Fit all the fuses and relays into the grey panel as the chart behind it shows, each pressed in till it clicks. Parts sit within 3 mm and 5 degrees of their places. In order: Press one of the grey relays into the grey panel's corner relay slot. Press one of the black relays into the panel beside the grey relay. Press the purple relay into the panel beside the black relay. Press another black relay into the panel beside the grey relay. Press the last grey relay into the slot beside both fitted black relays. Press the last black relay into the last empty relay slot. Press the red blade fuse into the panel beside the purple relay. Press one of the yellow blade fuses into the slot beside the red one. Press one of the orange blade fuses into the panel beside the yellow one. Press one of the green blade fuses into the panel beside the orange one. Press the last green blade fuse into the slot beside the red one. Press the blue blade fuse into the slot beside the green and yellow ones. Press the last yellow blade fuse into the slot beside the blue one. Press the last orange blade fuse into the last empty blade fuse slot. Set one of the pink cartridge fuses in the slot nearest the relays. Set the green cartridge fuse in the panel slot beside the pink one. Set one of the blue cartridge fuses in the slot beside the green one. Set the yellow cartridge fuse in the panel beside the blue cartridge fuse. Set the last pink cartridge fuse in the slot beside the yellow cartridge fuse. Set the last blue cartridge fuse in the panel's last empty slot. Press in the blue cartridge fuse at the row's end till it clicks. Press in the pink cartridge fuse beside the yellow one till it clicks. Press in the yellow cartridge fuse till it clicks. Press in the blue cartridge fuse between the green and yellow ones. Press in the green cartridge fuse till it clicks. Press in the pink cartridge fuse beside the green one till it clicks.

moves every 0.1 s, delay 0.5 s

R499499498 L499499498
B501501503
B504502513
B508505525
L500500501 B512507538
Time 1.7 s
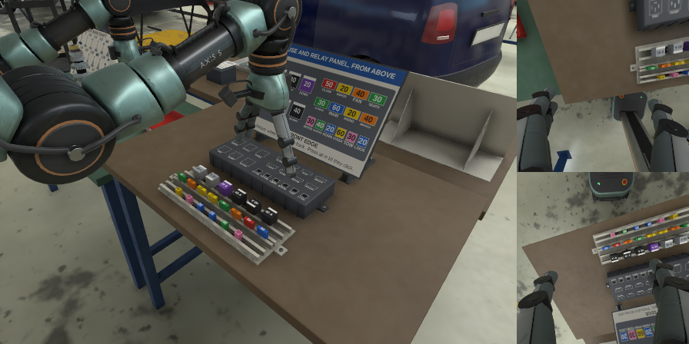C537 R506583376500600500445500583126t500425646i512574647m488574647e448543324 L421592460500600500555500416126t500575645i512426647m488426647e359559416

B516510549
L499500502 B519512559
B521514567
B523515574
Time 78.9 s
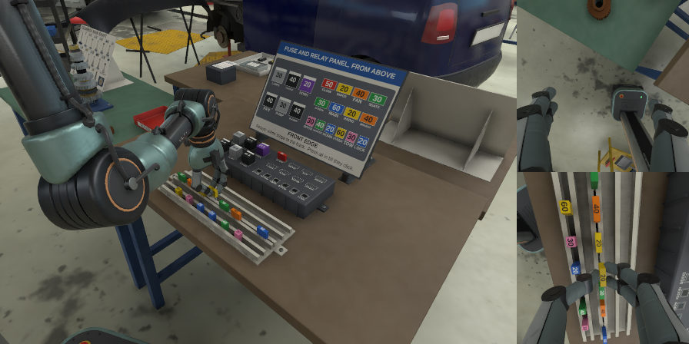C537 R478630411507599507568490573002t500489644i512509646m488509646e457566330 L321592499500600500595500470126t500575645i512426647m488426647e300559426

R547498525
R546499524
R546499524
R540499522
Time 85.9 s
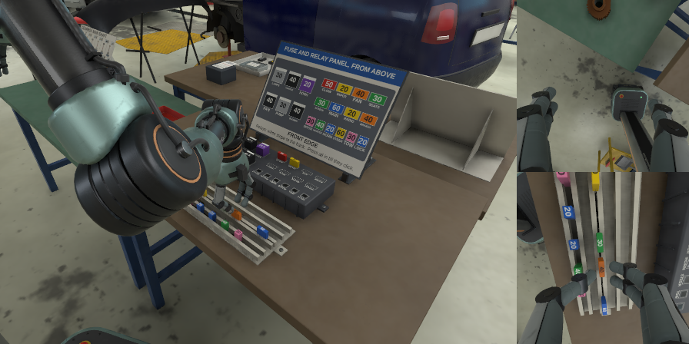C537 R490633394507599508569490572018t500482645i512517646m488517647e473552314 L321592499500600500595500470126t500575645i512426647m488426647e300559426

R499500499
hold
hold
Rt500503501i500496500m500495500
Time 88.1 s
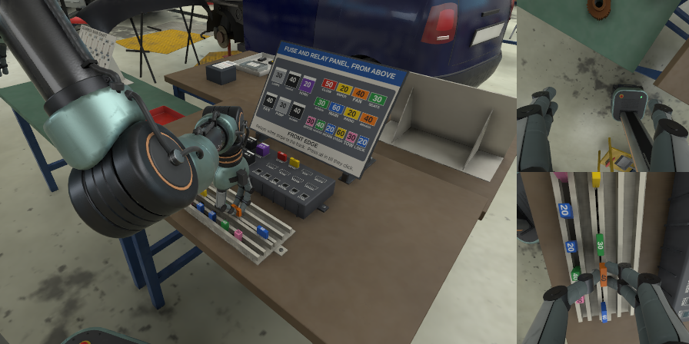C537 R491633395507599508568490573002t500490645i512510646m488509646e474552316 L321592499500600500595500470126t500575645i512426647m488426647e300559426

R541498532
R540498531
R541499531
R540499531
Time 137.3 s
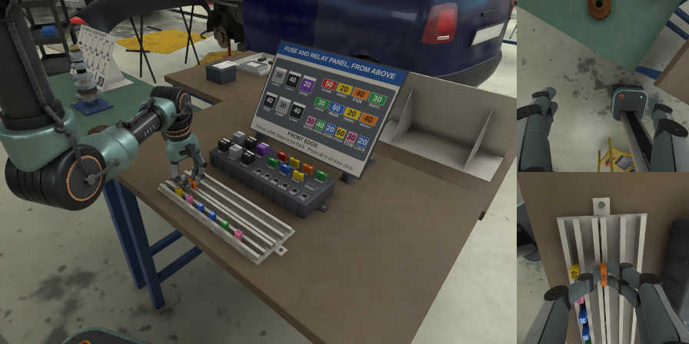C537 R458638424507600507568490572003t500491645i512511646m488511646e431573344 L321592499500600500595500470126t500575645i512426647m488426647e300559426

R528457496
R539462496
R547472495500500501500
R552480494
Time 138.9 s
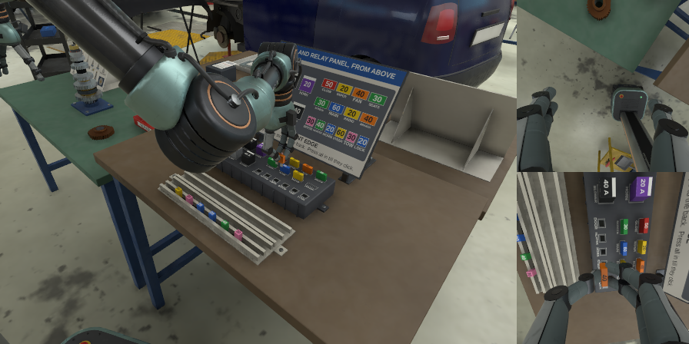C537 R522614417506600507569491572002t500492644i512511646m488511646e487549339 L321592499500600500595500470126t500575645i512426647m488426647e300559426

R500510499
hold
R498500499500499499500t500528482m500474486
hold
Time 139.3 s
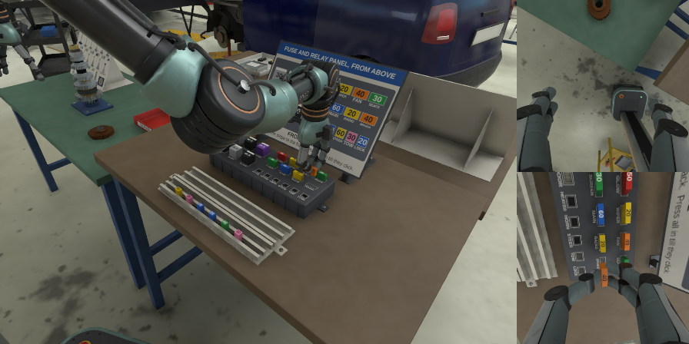C537 R538623415506600507569491572002t500492644i512511646m488511646e488549348 L321592499500600500595500470126t500575645i512426647m488426647e300559426

hold
R499500499
R498501499
R498501499
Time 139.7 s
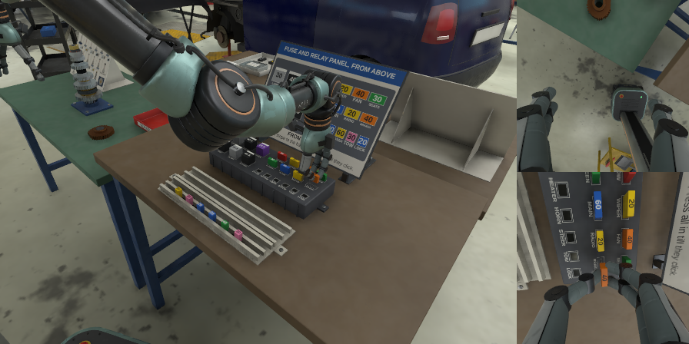C537 R538626415506600507568490573002t500491644i512511646m488511646e487550349 L321592499500600500595500470126t500575645i512426647m488426647e300559426

R498501499
R499502499
R499504499
R499504499
R499504499
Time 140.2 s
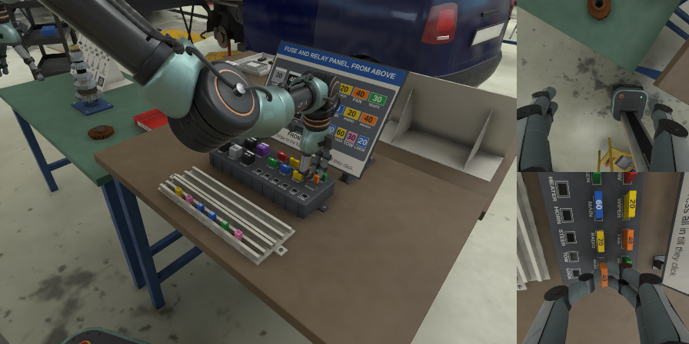C537 R538626415507600507568490573002t500491644i512511646m488511646e487550349 L321592499500600500595500470126t500575645i512426647m488426647e300559426

hold
hold
R499502499
hold
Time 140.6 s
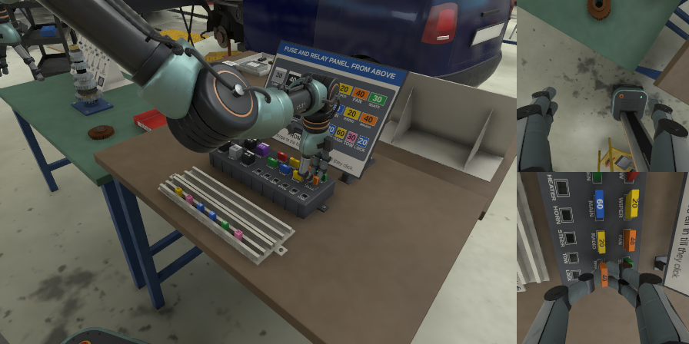C537 R538628415507600507568490573002t500491644i512511646m488511646e486551349 L321592499500600500595500470126t500575645i512426647m488426647e300559426

R499503498
R499506498
R499510498
R499511498
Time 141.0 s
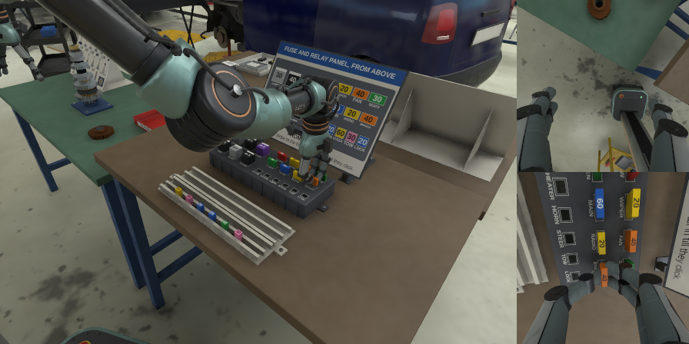C537 R538628415507599507568490573002t500492644i512511646m488511646e486551350 L321592499500600500595500470126t500575645i512426647m488426647e300559426

R499512497
hold
hold
R499504498t500529481i500476488m500475487
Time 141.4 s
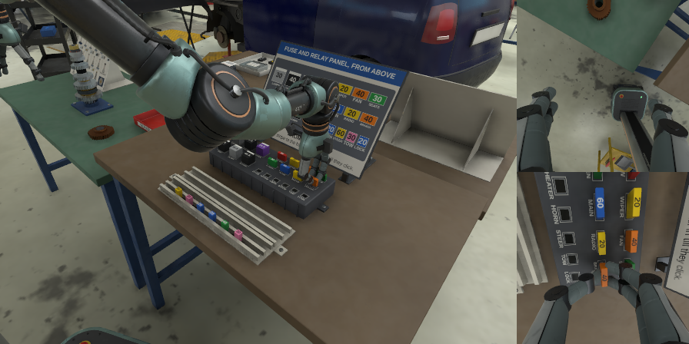C537 R538629415507599508568490573002t500492644i512511646m488511646e485551351 L321592499500600500595500470126t500575645i512426647m488426647e300559426

R499501498
R499499499
R499497499
hold
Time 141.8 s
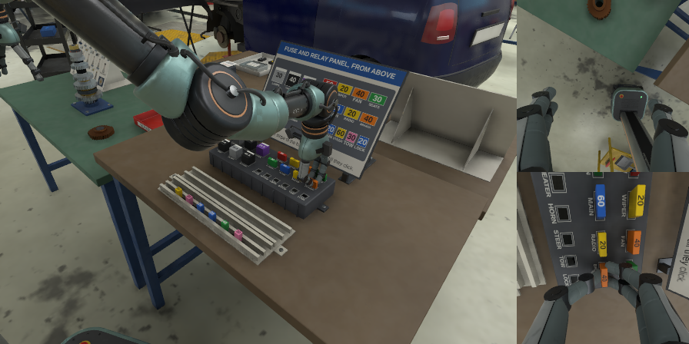C537 R538631415507599508568489573002t500491644i512511646m488511646e485552351 L321592499500600500595500470126t500575645i512426647m488426647e300559426

hold
Rt500523487i500482492m500481491
Rt500508497i500493498m500493498
R499498499t500499500i500501500m500501500
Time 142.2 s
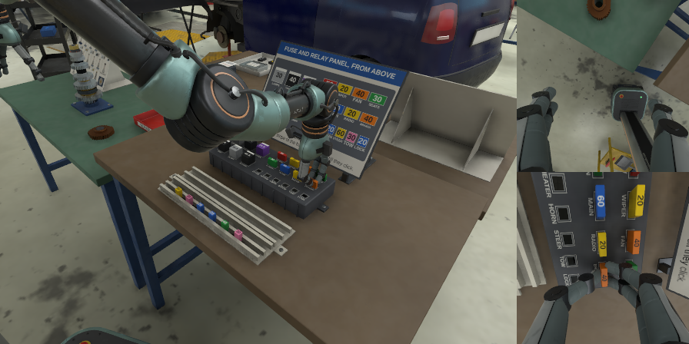C537 R538631415507600507568490573002t500491644i512511646m488511646e485552351 L321592499500600500595500470126t500575645i512426647m488426647e300559426

Rt500498500i500502500m500502500
Rt500497499i500503499m500503499
Rt500497499i500504499m500504499
Rt500493500i500506500m500505500
Ri500504501
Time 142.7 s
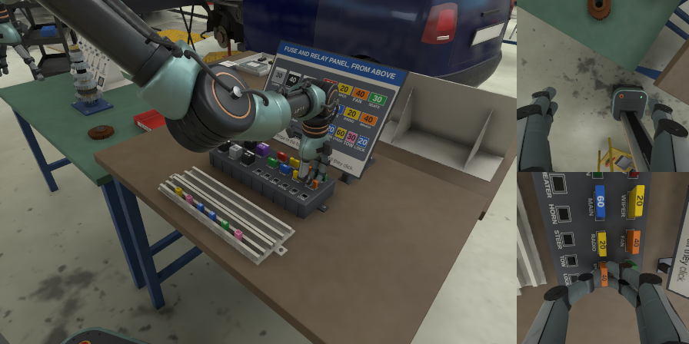C537 R538630415507600507568490573005t500490645i512512646m488512647e485552351 L321592499500600500595500470126t500575645i512426647m488426647e300559426

hold
hold
hold
Rt500499500
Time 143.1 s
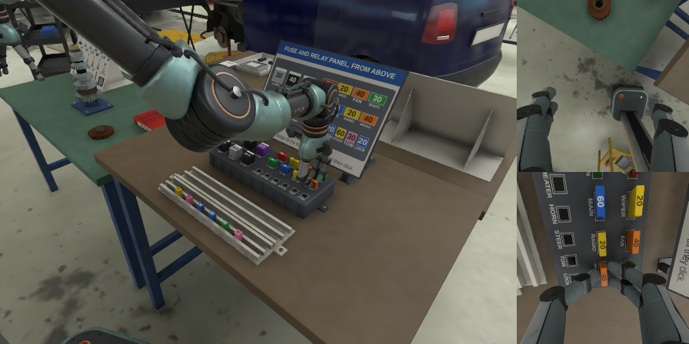C537 R538630415507600507568490573014t500485645i512516646m488516646e485552351 L321592499500600500595500470126t500575645i512426647m488426647e300559426

R499496499
R497488497
R494480493500501500500
R484474484501505500500
R472473474502508500500
R463479466502512500500
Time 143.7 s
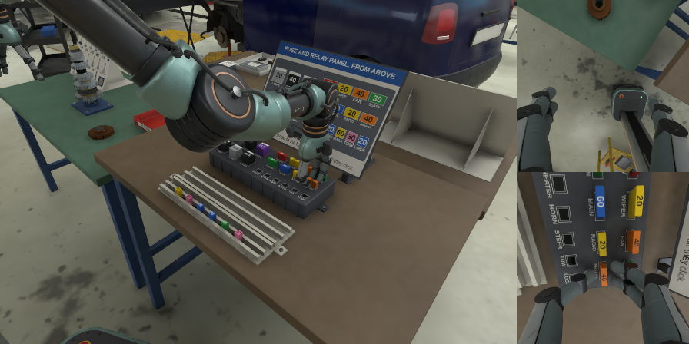C537 R538630415507600507568490573020t500481645i512519647m488518646e485551351 L321592499500600500595500470126t500575645i512426647m488426647e300559426

R459487464503515501500
R457493464504518501500
R458497465504518501500
R459501466503518501500
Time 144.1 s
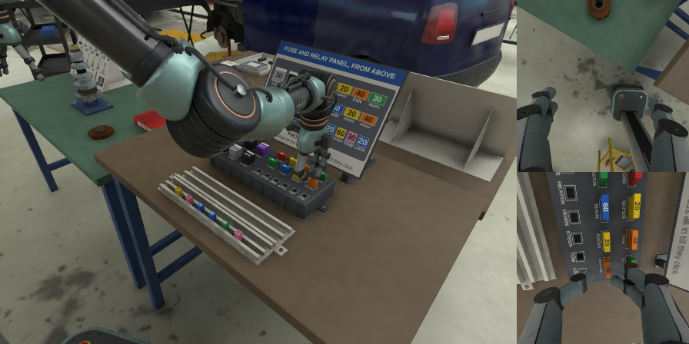C537 R533622411508599508571489569021t500480645i512519647m488518646e489546336 L321592499500600500595500470126t500575645i512426647m488426647e300559426

R460504467503517502500
R460511467503515502500
R461517467503514502500
R470522473502511501500
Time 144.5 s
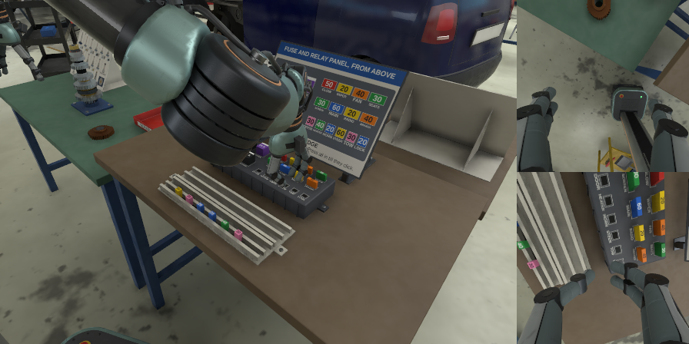C537 R517617397510599510584486552021t500480645i512519647m488518646e497526317 L321592498500600500595500470126t500575645i512426647m488426647e300559426

R481525481501505500500
R488524489501502500500
R494517495
R498510499
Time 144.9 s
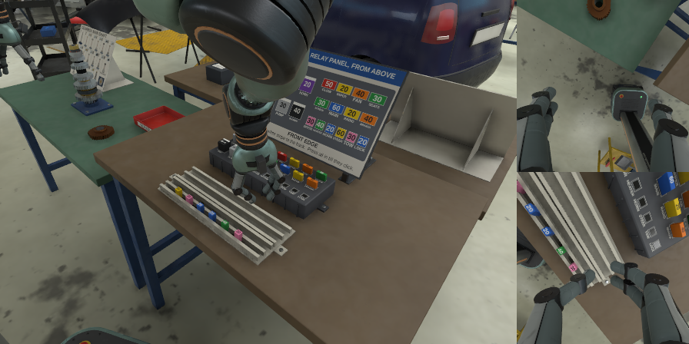C537 R500621383511599512594485530021t500480645i512519647m488518646e499514313 L321592499500600500595500470126t500575645i512426647m488426647e300559426

R499504501
hold
hold
hold
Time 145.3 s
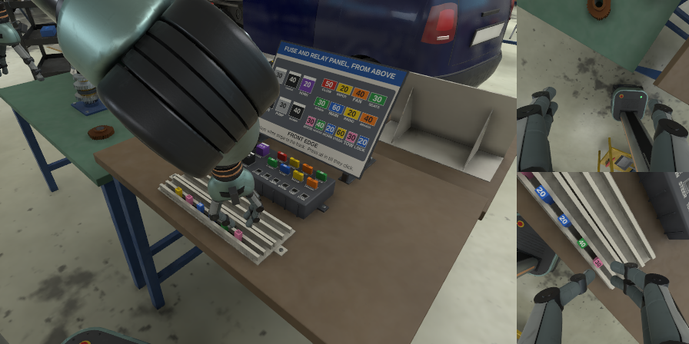C537 R492631376512598513596485523021t500480645i512519647m488518646e485530302 L321592498500600500595500470126t500575645i512426647m488426647e300559426

hold
R500504498500501500500
R500509498
R500512498500501500500
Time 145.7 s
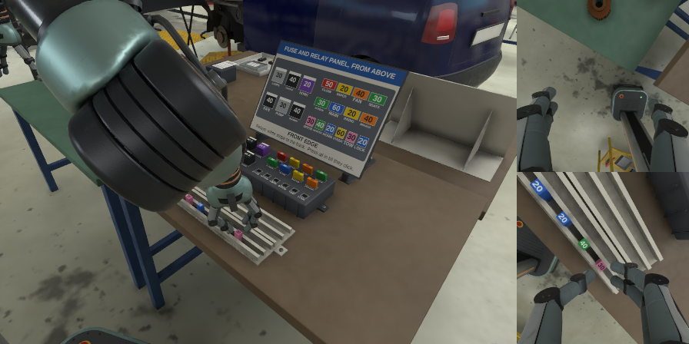C537 R492633377512598513596485523021t500480645i512519647m488518646e483532302 L321592499500600500595500470126t500575645i512426647m488426647e300559426

R500513499
R499511499
R499506499
hold
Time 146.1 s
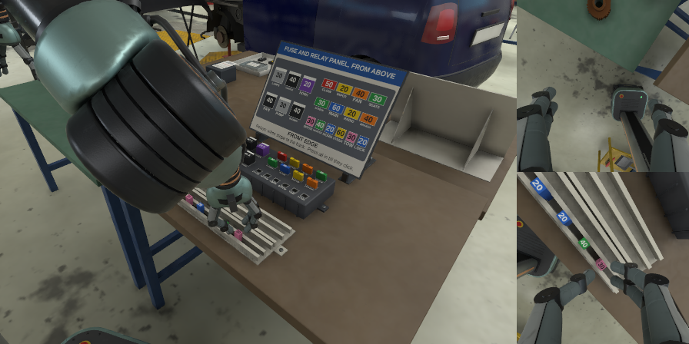C537 R492634376512598513597485522021t500480645i512519647m488518646e481535302 L321592499500600500595500470126t500575645i512426647m488426647e300559426

hold
hold
Rt500504500i500495500m500495500
hold
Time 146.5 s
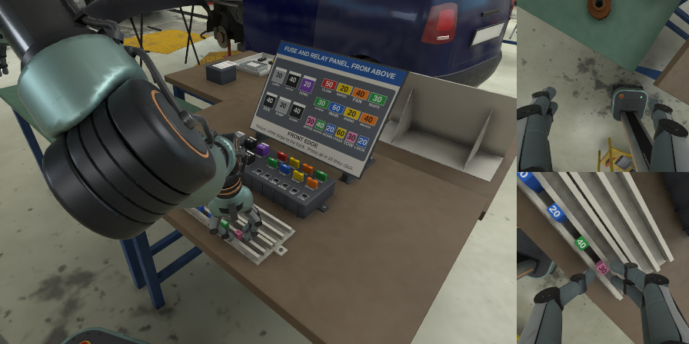C537 R492639376512598513597485521021t500480645i512519647m488518646e476540302 L321592499500600500595500470126t500575645i512426647m488426647e300559426

Ri500495500m500495500
Rt500504500i500495500m500495500
Rt500504500i500495500m500495500
Ri500495500m500495500
Rt500499500i500500499m500495500
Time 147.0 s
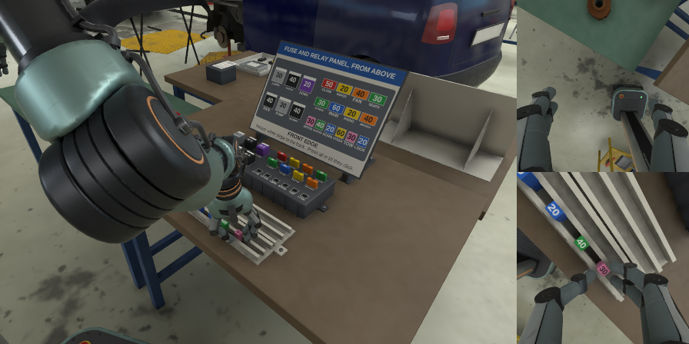C537 R492640376512598513597485521015t500483645i512516647m488515647e476540302 L321592499500600500595500470126t500575645i512426647m488426647e300559426

Ri500500499m500495500
Rt500506498i500494498m500497499
Rt500517492i500485494m500489494
Rt500526486i500478490m500482490
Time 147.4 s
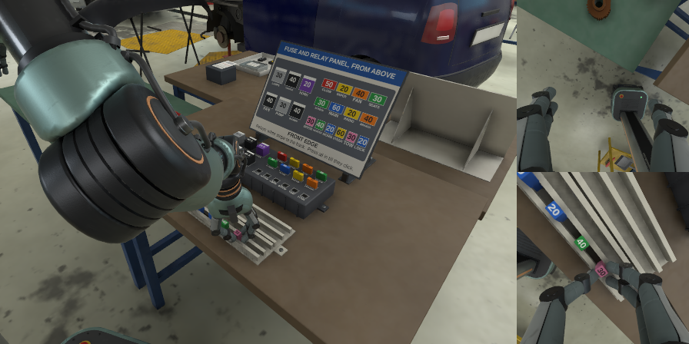C537 R492640376512598513597485521008t500486645i512512647m488510647e476540302 L321592499500600500595500470126t500575645i512426647m488426647e300559426

hold
R501495500t500527485i500476488m500490494
R501487500
R501477504t500523487i500474487m500493496
